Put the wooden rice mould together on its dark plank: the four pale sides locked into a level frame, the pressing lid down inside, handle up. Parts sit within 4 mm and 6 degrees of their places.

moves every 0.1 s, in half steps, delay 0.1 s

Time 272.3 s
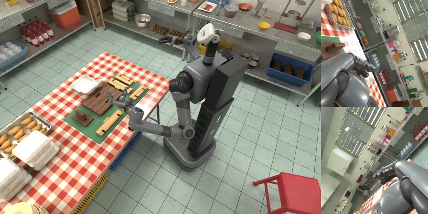C553 R514721580439490422421505561096t517487622i529606624m506607625r482607621e612773546 L436718443484491598594469512096t517513622i529394624m506393625r482393621e546760396

hold
R500494500 L500494500
R500482500e500482500 L500482500e500482500
R500466500e500464500 L500466500e501464502
R502452499e500454500 L502452499e500454500
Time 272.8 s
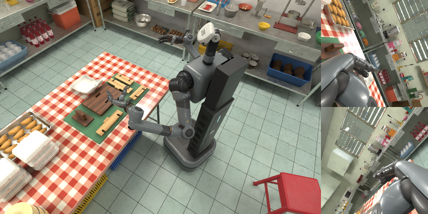C553 R514717580439490422421505561096t517487622i529606624m506607625r482607621e612769546 L436714443484491598594469512096t517513622i529394624m506393625r482393621e545756396

R502446499e500454506 L502446499e498452494
R500452500e500456503 L500452500e497456497
R500458500e500458500 L498458501e500458500
R500460500e500458500 L500460500e500458500
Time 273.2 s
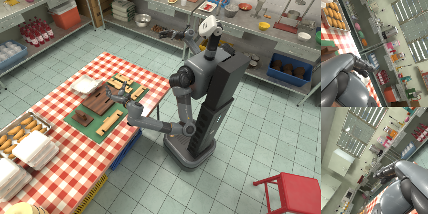C553 R514707580439490422421505561096t517487622i529606624m506607625r482607621e612759546 L436704443484491598594469512096t517513622i529394624m506393625r482393621e545746396

R500462500e500460497 L500462500e501460502
R500472500e502464493 L500472500e504466507
hold
hold
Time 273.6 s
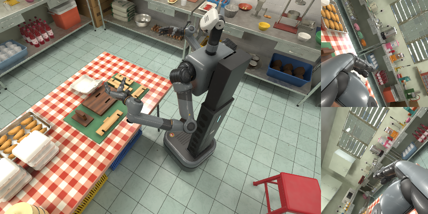C553 R514701580439490422421505561096t517487622i529606624m506607625r482607621e612753546 L436698443484491598594469512096t517513622i529394624m506393625r482393621e545740396

L500500500
hold
hold
hold
B500500504
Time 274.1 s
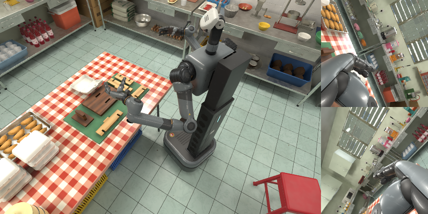C553 R514701580439490422421505561096t517487622i529606624m506607625r482607621e612752546 L436698443484491598594469512096t517513622i529394624m506393625r482393621e545739396

B500500510
B500500518
B500500524
R499500498 L500500497 B500500530
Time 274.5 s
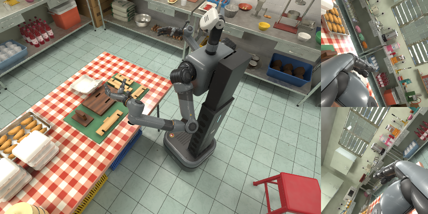C553 R510701578441490420419505558096t517487622i529606624m506607625r482607621e610752546 L437698438481491598594469515096t517513622i529394624m506393625r482393621e547739396

B500500536
B500500541
B500500547
L502500499 B500500552
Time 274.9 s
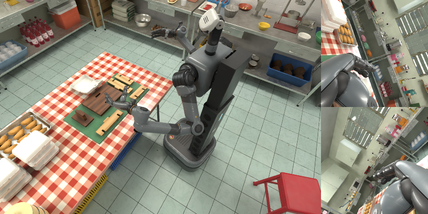C553 R498701569451490414413505549096t517487622i529606624m506607625r482607621e602752549 L441698422470491595592469526096t517513622i529394624m506393625r482393621e555739392

B500500557
R499498498 B500500561
B500500565
B500500570
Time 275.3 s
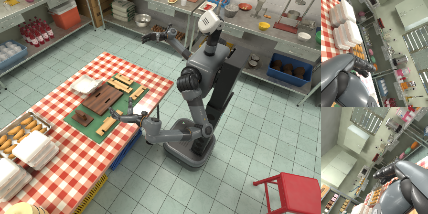C553 R479701550469490406405505531096t517487622i529606624m506607625r482607621e584752551 L453698395452491587585469543096t517513622i529394624m506393625r482393621e571739388

L500500497 B500500574
B500500578
R502500499 B500500581
B500500582
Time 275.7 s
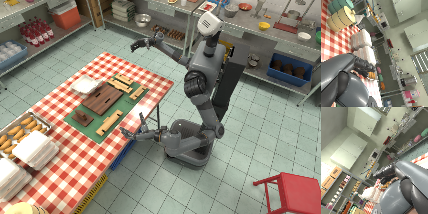C553 R463701524491490401400505508096t517487622i529606624m506607625r482607621e564752549 L473698367434491574573469561096t517513622i529394624m506393625r482393621e589739387

R500500500 B500500584
B500500586
B500500586
B500500587
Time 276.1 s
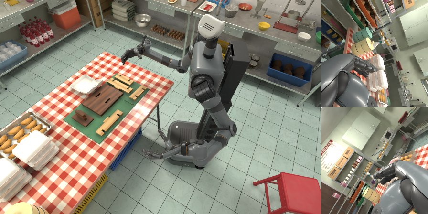C553 R453701496513490401401505487096t517487622i529606623m506607625r482607621e549752544 L497698345419491558558469576096t517513622i529394624m506393625r482393621e604739390

B500500588
B500500587
B500500586
B500500585
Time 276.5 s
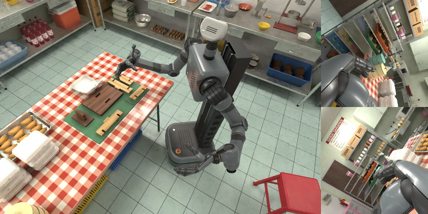C553 R450701462538490408408505462096t517487622i529606624m506607625r482607621e531752532 L531698327407491535536469588096t517513622i529394624m506393625r482393621e623739398

B500500583
B500500580
B500500577
B500500574
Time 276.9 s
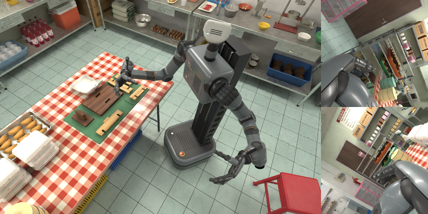C553 R455701430559490420420505440096t517487622i529606623m506607625r482607621e516752517 L567698318401491512514469594096t517513622i529394623m506393625r482393621e639739409

B500500571
B500500566
B500500562
L498500501 B500500556
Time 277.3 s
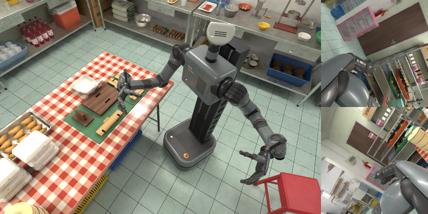C553 R466701404574490434434505425096t517487622i529606624m506607625r482607621e507752502 L597698318401491491494469595096t517513622i529394624m506393625r482393621e649739422

B500500552
B500500546
R498500501 B500500541
B500500535
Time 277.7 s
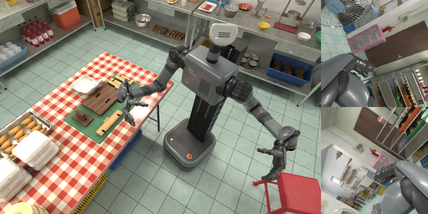C553 R476701387583490446446505416096t517487622i529606624m506607625r482607621e502752489 L619698322403491476480469593096t517513622i529394624m506393625r482393621e655739434

L497498500 B500500529
R500500503 B500500523
B500500516
R498500501 L497500500 B500500510
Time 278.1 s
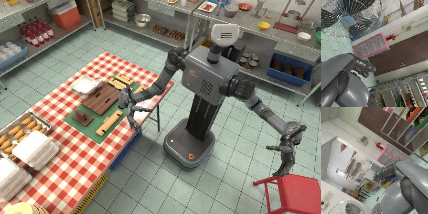C553 R483701379588490453453505412096t517487622i529606624m506607625r482607621e500752481 L631698326406491468472469591096t517513622i529394623m506393625r482393621e659739441

R498500501 B501500504
B507500501
B519500500
B532500499
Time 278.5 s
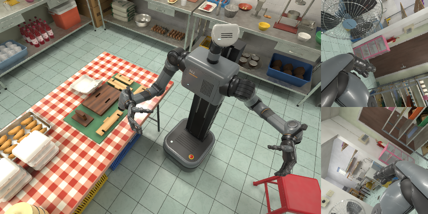C553 R483700377588490454454505411096t517487622i529606624m506607625r482607621e499752480 L632698325406491467471469591096t517513622i529394624m506393625r482393621e658739441

B544500499
B553500500
B560500501
B562500501
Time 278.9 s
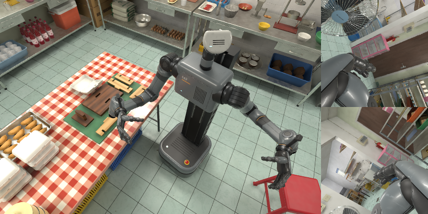C553 R467701359588490454454505411096t517487622i529606624m506607625r482607621e484752462 L616698307406491467471469591096t517513622i529394623m506393625r482393621e642739423

B562500501
B559500501
B552500500
B542500500
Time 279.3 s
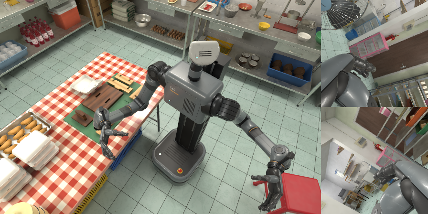C553 R451701339588490454454505411096t517487622i529606623m506607625r482607621e467752443 L599698288406491467471469591096t517513622i529394624m506393625r482393621e626739404

B531500500
B517500500
B506500499
B500500494
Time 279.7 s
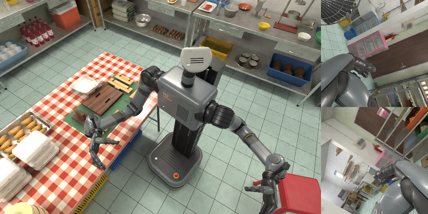C553 R445701332588489454454505411096t517487622i529606623m506607625r482607621e461752436 L593698281406491467471469591096t517513622i529394624m506393625r482393621e620739397

B499500485
L500500500 B499500475
R494502500 B500500466
L496500498 B500500459
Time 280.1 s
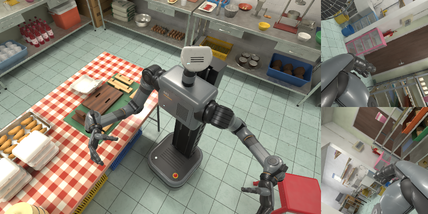C553 R440701340585490448449505414096t517487622i529606623m506607625r482607621e463752441 L585698279404491473477469592096t517513622i529394624m506393625r482393621e618739393

B500500452
B500500447
B500500441
L497500500 B500500435
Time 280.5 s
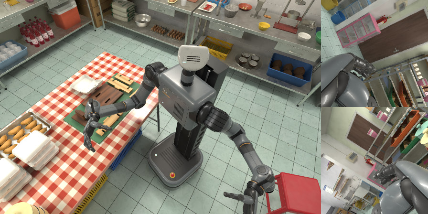C553 R430701355577490438438505422096t517487622i529606623m506607625r482607621e465752450 L566698275401491486489469595096t517513622i529394624m506393625r482393621e615739384

R498500501 B500500429
B500500424
B500500421
B500500419
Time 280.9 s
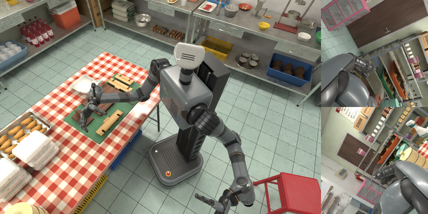C553 R418701381562490422422505437096t517487622i529606623m506607625r482607621e473752466 L533698274401491507510469595096t517513622i529394623m506393625r482393621e605739371

B500500417
B500500415
B500500415
B500500416
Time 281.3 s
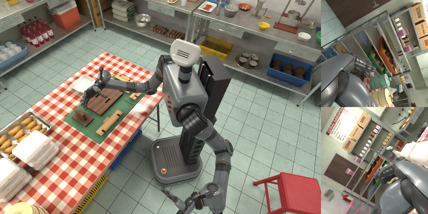C553 R412701417538490408408505461096t517487622i529606623m506607625r482607621e490752486 L493698283407491535536469588096t517513622i529394623m506393625r482393621e587739355

B500500418
B500500420
B500500424
B500500427
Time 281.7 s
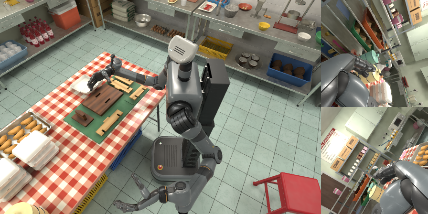C553 R414701449516490402401505484096t517487622i529606623m506607625r482607621e506752497 L461698299417491556555469577096t517513622i529394624m506393625r482393621e570739347

B500500432
B500500438
B500500445
B500500451
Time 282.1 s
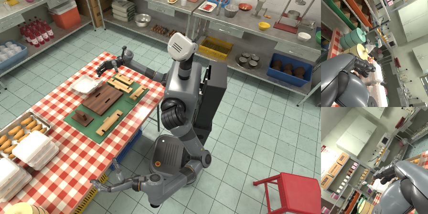C553 R422701473497490401400505503096t517487622i529606623m506607625r482607621e521752503 L439698317429491570569469565096t517513622i529394623m506393625r482393621e555739343

L502500499 B500500459
B500500466
R499500498 B500500474
L502500499 B500500482
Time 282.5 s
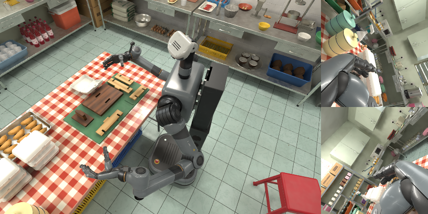C553 R428701486486490402401505513096t517487622i529606623m506607625r482607621e530752505 L429698329437491577576469558096t517513622i529394624m506393625r482393621e547739343

R499500496 L502500496 B500500491
hold
hold
hold
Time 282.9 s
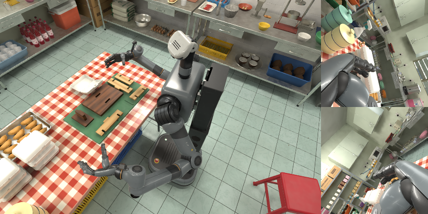C553 R429701487485490402401505515096t517487622i529606623m506607625r482607621e531752505 L428698330439491578577469556096t517513622i529394623m506393625r482393621e545739342

hold
R506498500489494491500 L510478505505508493500
R511496498480490480500 L516458512511516488500
R519494497471486473500 L514448522520522483500
R521492497464482465500 L507446529528524478500
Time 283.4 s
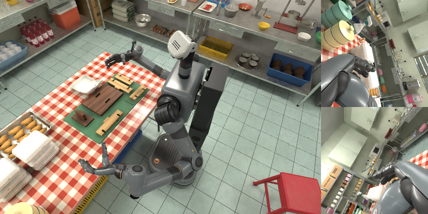C553 R430700487487483402401513511096t517487622i529606623m506607625r482607621e532752506 L430694331443491581578464551096t517513622i529394623m506393625r482393621e546736338

R521492500460478461500 L491454538537524475500
R520490501457476458500 L476464542543520476500
R521490503457478458500 L462480544545516476500
R520488504456478456500e509504492 L455490542550514475500
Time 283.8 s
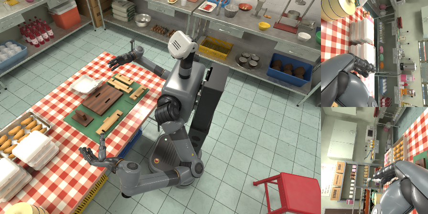C553 R435697487493458410409539488096t517487622i529606623m506607625r482607621e534753506 L429684339454478586576440525096t517513622i529394623m506393625r482393621e543728326

R518486505458478455500e506504492 L453498541548510473500
R515482505459478456500e506502498 L451504541547508472500
R514480507459478456500 L451510541549506470500
R512480508456478456500 L449514542547506469500
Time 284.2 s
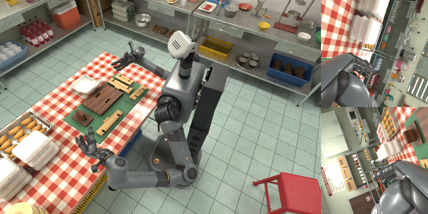C553 R439693489487431429433559455096t517487622i529606623m506607625r482607621e536753505 L417682349454455577560421490096t517513622i529394623m506393625r482393621e533726320

R508478509456478456500 L450518544546504467500
R504474507456478456500 L450520544546504467500e470492484
R501470507456480456500 L452522545545502466500
R498470510457482458500 L452524548543502464500
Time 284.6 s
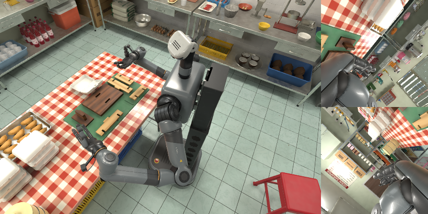C553 R440687491472417452462556426096t517487622i529606623m506607625r482607621e538754505 L406686358444443561539418459096t517513622i529394623m506393625r482393621e525725317

R494470511456482459500 L453526549543502464500
R489468512453482459500 L454528551543502464500
R486468512451482460500 L457530551542500463500
R484470512450484461500 L460530551541500461500
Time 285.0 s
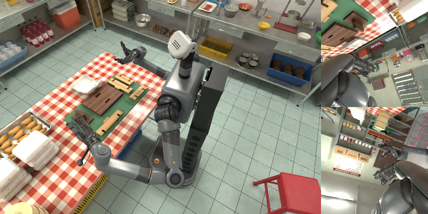C553 R438681494453416472485538409096t517487622i529606623m506607625r482607621e538754505 L397691367431443545520426436096t517513622i529394623m506393625r482393621e518725316

R479472513447486461500 L463530554541500461500
R476474516448486463500 L465532555541500461500
R474478515448488463500e492502488 L467534556541498459500
R471484515448488463500 L468534555541498459500
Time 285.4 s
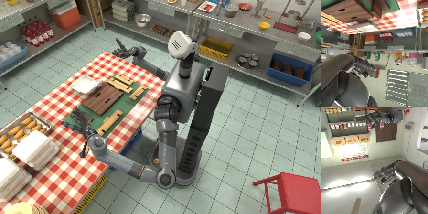C553 R433675498432426497502503400096t517487622i529606623m506607625r482607621e537754503 L388698378416454529501446416096t517513622i529394623m506393625r482393621e509725315

R467492513447488464500 L473534554539496460500
R465496512447490464500 L474534552538496458500
R464504513446492463500 L478534551538496458500
R462512512446492463500 L481536551538494458500
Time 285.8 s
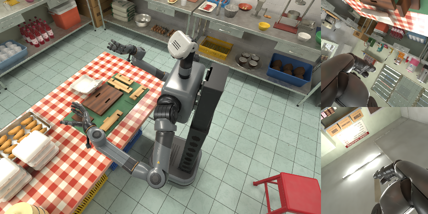C553 R424674502413454517505457410096t517487622i529606623m506607625r482607621e535754503 L380707391403478514490479403096t517513622i529394623m506393625r482393621e497723315

R460522509447494464500 L484536549535490458500
R460528506447496464500 L487534546535490458500
R460536503448496463500 L489534542535488458500
R460542500447496461500 L492534539535486458500
